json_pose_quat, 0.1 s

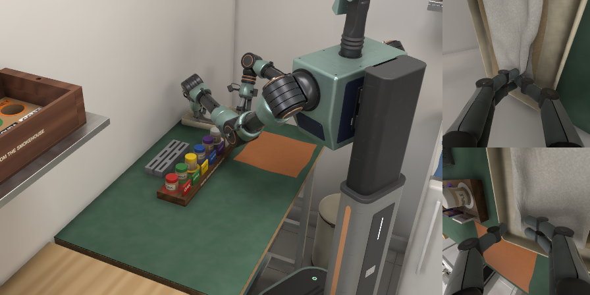R 563 -20 49, -27 43 -86, 45 -73 -51, 28, tips 0 -23 146, 12 22 147, -12 22 147. L 708 73 49, 41 -45 -80, -37 72 -59, 0, tips 0 5 146, 12 -3 148, -12 -4 147. Base. Camera -867 1187 1106, 67 -52 -54, -60 -80 2
{"right": {"position": [0.563, -0.020, 0.049], "rotation": [0.253, -0.928, -0.263, 0.075], "gripper": 0.028, "thumb": [0.000, -0.023, 0.146], "index": [0.012, 0.022, 0.147], "middle": [-0.012, 0.022, 0.147]}, "left": {"position": [0.708, 0.073, 0.049], "rotation": [0.147, -0.247, 0.915, -0.284], "gripper": 0.000, "thumb": [0.000, 0.005, 0.146], "index": [0.012, -0.003, 0.148], "middle": [-0.012, -0.004, 0.147]}, "base": [0.000, 0.000, 0.000]}

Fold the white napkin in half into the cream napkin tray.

{"right": {"position": [0.562, -0.021, 0.049]}, "left": {"position": [0.710, 0.073, 0.049], "thumb": [0.000, -0.018, 0.132], "index": [0.012, 0.016, 0.137], "middle": [-0.012, 0.015, 0.138]}}
